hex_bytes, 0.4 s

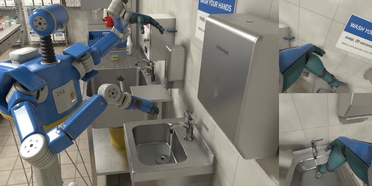R 40 555 967, 29 72 63, 91 0 -42, 39, tips 15 9 125, 15 84 125, 6 44 74. L 63 271 1247, 46 51 -73, -83 -5 -56, 96, tips 15 12 123, 21 -106 124, 4 -106 125. Base. Camera 1734, 0 44 90, 100 0 0

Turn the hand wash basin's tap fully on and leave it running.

done
